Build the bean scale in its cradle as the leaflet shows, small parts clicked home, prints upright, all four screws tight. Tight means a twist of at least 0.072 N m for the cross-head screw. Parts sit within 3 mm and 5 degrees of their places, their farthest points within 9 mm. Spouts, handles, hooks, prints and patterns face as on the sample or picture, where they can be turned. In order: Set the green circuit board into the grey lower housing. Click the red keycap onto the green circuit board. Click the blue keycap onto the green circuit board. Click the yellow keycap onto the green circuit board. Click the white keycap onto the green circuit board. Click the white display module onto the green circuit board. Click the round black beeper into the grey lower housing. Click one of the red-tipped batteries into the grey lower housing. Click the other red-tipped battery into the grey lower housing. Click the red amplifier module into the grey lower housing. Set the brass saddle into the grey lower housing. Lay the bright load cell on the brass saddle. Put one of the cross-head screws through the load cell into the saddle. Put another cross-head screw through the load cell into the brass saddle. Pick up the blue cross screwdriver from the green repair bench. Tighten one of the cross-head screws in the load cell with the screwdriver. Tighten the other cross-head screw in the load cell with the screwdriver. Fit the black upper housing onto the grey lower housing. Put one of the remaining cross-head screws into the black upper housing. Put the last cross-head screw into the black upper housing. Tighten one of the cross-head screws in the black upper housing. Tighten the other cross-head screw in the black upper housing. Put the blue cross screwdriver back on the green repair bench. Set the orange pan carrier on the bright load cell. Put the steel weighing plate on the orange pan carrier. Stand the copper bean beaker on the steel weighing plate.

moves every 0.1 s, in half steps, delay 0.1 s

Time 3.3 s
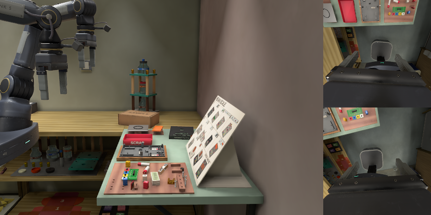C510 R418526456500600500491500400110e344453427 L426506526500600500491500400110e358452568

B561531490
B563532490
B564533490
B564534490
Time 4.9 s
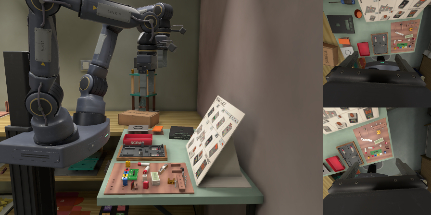C510 R487526476500600500483500402110e413453454 L500506545500600500483500402110e439452593

hold
hold
hold
hold
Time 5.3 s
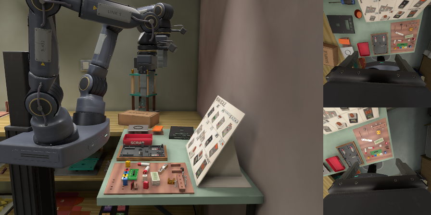C510 R488526476500600500483500402110e414453454 L501506545500600500483500402110e439452592

R494516502500510500500 L493512509496508500500
R491538504500524500500 L487526521490516498500
R482572508500544500500 L480548539482530495500
R476600510500562500460 L473564553477540492480
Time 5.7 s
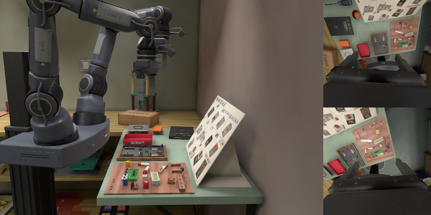C510 R487532476500600500472500404110e414453454 L500510547501600496475496403110e437452595

R473622514500574500460 L468576562474548490500
R471628513499578498460 L468578562473550488500
R471630513499580498500 L468576562473548488500
R471630513500580500460 L468576562475548487500
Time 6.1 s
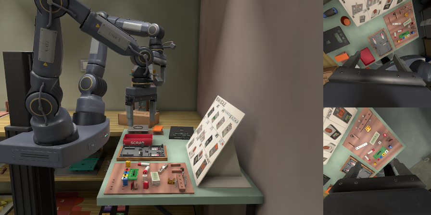C510 R481557479500600500428500431090e419454456 L494526560503597476444482419091e424452604

R472628512500580500460 L469574559473548483500
R471628513502580499460 L468576562473548479500
R474612511501568497461 L468574562474546476500
R482594508499554498500 L465574561474544476500
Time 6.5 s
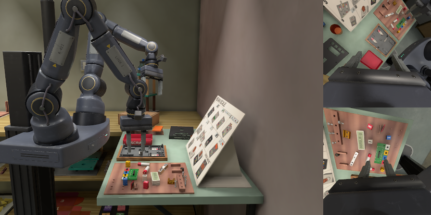C510 R476584482499600500402499480033e435458464 L488541572503590457419477446090e417452606

R489570505499532498500 L466578563473546473500
R494542502500514500500 L468576562474544470500
R497516499 L467572560476542469500
L468568557478538470500
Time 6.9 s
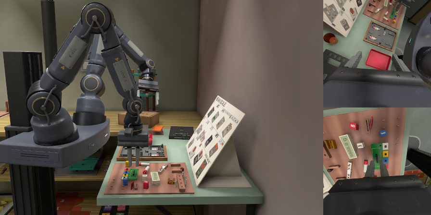C510 R474597483499600500400499500015e447465472 L481557585504579439404487477090e425453606

L476552545483530477500
L482534529488522483500
L489516514493512490500
L494504502498504496500
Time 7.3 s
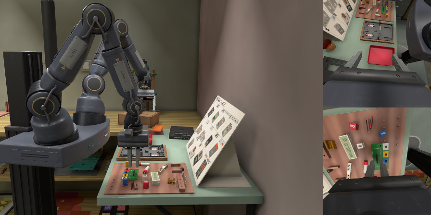C510 R474597482500600500400500500015e448465472 L477567593502571430400499495090e440459611

hold
hold
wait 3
L497498497
hold
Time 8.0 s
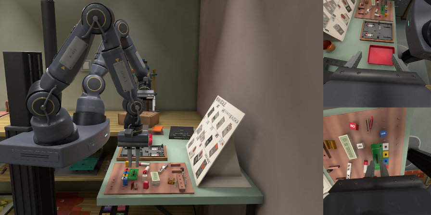C510 R474597482499600500400499500015e448465472 L477568594502571429400500497090e441460612

hold
hold
R497508497
R497518497
R497526497
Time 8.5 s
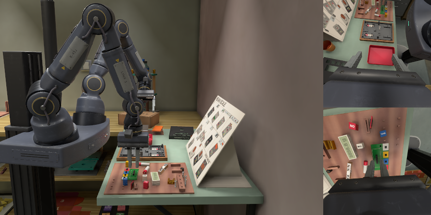C510 R474598482499600500400499500015e448465472 L477568594502571429400500497090e441460612

R499530498
R499526498
R497518499
R497508499
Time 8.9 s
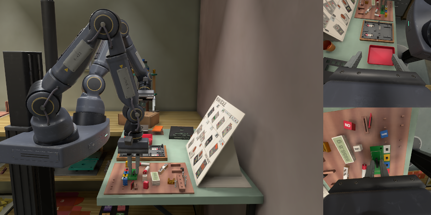C510 R474603482499600500400499500015e453469474 L477568594502571429400500497090e441460612

hold
hold
R497500499499500498485
hold
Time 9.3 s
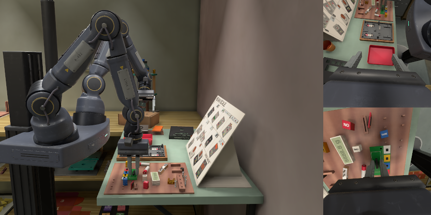C510 R474604482499600500400499500015e454470474 L477568594502571429400500497090e441459612

hold
hold
hold
hold
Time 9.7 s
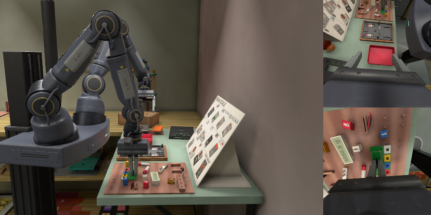C510 R473604482500600499400500500005e454470475 L477568594502571429400500497090e441460612

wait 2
R500482500
R498464501
R497440503
R497428512
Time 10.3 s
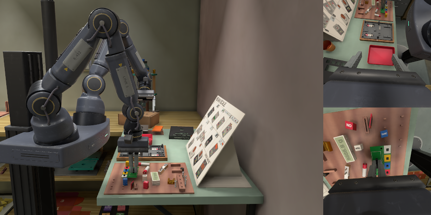C510 R474601482500600499400500500005e451467474 L477568594502571429400500497090e441460612

R492432547e446462502
R484454583e465476530
R481472611e481488561
R481482626501498502500e488496577
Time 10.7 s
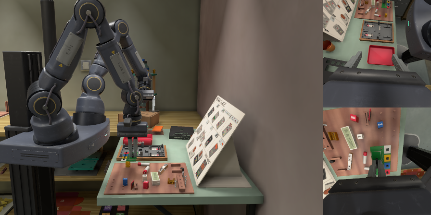C510 R472588491500600499400500500005e440460475 L477567594502571429400500497090e441459612

R480492629e495504583
R479502631502498499500e498510586
R479510627502498499500
R480518620502498499500
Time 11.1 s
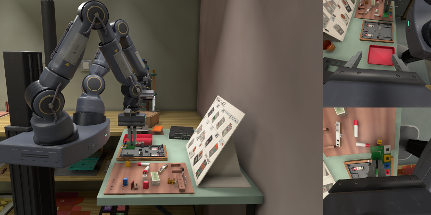C510 R469586518500600499400500499005e439460492 L477568594502571429400500497090e441459612

R484532590
R490542561
R494540527
R497532508
